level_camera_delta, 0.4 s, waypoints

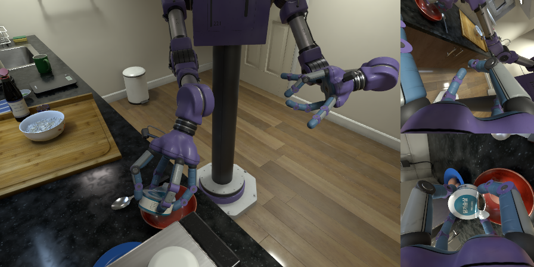R -119 529 455, -37 71 -59, 85 52 9, 77, tips 0 -47 179, 46 -1 179, -1 50 179, -50 1 179. L 281 412 759, -96 29 1, -29 -96 -7, 13, tips 0 16 179, 146 0 157, 0 -16 179, -143 0 160. Camera 644, -1 58 81, 100 2 0

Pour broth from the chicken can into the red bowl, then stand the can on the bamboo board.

R500499500500500500486t500528488i461501482m501459482r541499482 L500500500500500500501t500500500i499500501m500499501r497500497
